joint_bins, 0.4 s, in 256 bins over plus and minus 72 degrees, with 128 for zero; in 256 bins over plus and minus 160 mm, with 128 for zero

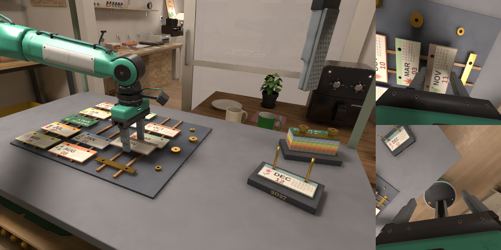R joints 118 27 -90 102 -63 97 -103, 497 -59 335, 0 0 -100, 0 -100 0, 110. L joints 102 82 -113 121 86 -80 -16, 442 435 52, 0 0 -100, -82 -58 0, 57. Torso joints 621. Base. Camera 269 -131 387, 48 77 -43, 86 -51 4

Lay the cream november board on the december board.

128 128 128 127 128 129 128 255 137 106 132 120 142 122 135 107 125 128 128 128
